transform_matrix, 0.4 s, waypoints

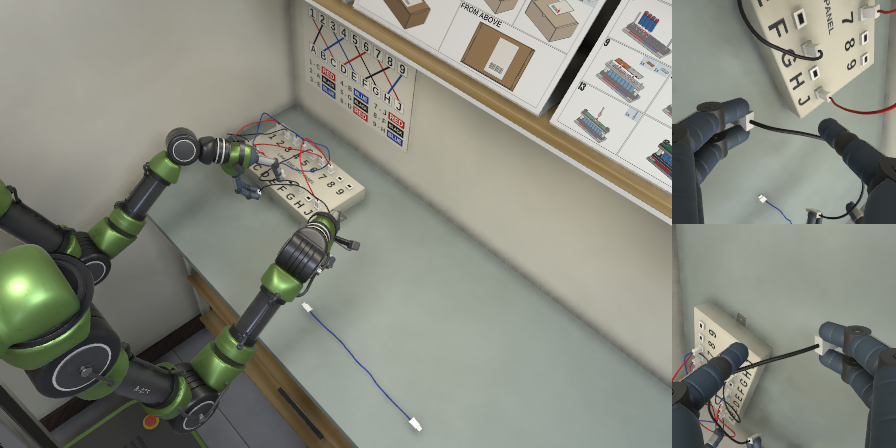R 650 -121 141, 44 25 -86, -75 -43 -50, 57, tips 0 -38 145, 12 36 147, -12 36 146. L 648 125 141, 44 -26 -86, 75 -43 51, 55, tips 0 37 145, 12 -36 147, -12 -36 147. Base. Camera 91 -786 1218, 43 49 -76, 76 -65 0
right matrix: 0.496 -0.751 0.436 0.650 -0.868 -0.428 0.251 -0.121 -0.002 -0.503 -0.864 0.141; gripper: 0.057; thumb: 0.000 -0.038 0.145; index: 0.012 0.036 0.147; middle: -0.012 0.036 0.146
left matrix: 0.500 0.746 0.439 0.648 0.866 -0.430 -0.256 0.125 -0.002 0.508 -0.861 0.141; gripper: 0.055; thumb: 0.000 0.037 0.145; index: 0.012 -0.036 0.147; middle: -0.012 -0.036 0.147
base: 0.000 0.000 0.000

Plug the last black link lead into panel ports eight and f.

right matrix: 0.496 -0.751 0.436 0.650 -0.868 -0.428 0.251 -0.120 -0.002 -0.503 -0.864 0.142; gripper: 0.058; middle: -0.012 0.037 0.147
left matrix: 0.501 0.746 0.439 0.649 0.866 -0.430 -0.256 0.125 -0.002 0.508 -0.861 0.142; index: 0.012 -0.035 0.147; middle: -0.012 -0.037 0.146
